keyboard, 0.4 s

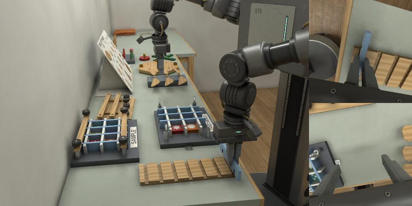R 11 381 1286, 0 100 0, -8 0 100, 85. L 207 497 732, 0 100 0, -100 0 -9, 7. Base. Camera 1304, -1 39 92, 100 4 0

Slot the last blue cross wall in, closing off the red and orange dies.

L> a10 r66 w24 q9 x7
